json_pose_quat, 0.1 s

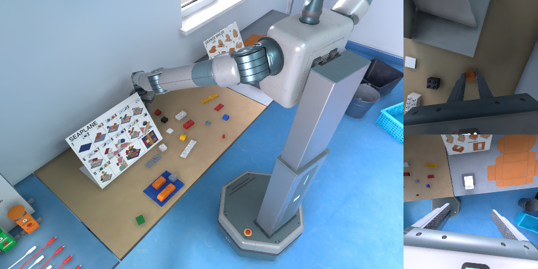R 414 -439 549, 0 0 -100, 0 -100 0, 128. L 697 410 23, -6 7 -100, 77 63 0, 30. Base. Camera -468 846 1168, 54 -40 -74, -59 -80 0
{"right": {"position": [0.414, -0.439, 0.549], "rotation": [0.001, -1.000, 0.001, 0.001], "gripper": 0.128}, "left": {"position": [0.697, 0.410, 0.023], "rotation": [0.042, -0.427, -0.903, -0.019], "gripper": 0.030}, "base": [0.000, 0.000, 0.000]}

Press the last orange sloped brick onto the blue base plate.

{"right": {"position": [0.414, -0.439, 0.550], "rotation": [0.001, -1.000, 0.001, 0.000]}, "left": {"position": [0.674, 0.389, 0.045], "rotation": [0.039, -0.396, -0.917, -0.017], "gripper": 0.000}}
